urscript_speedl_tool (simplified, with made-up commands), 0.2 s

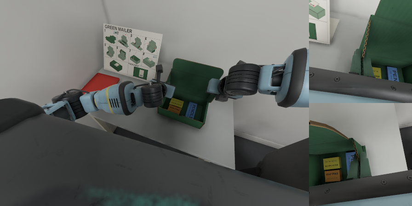R 274 390 326, 17 85 49, 95 -1 -32, 2. L 65 408 405, 35 52 78, 91 0 -41, 2. Base. Head 16 55. Camera 564, 0 82 57, 100 0 0

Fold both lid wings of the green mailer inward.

right: speedl(in_tool([-0.076, -0.018, -0.001, -0.17, 0.66, 0.29]), a=5)
right: rq_move(255)
left: speedl(in_tool([-0.062, 0.016, -0.023, 0.30, 0.66, -0.20]), a=5)
left: rq_move(254)
set_base([0.000, 0.000, 0.00])
set_head([0.00, 0.00])
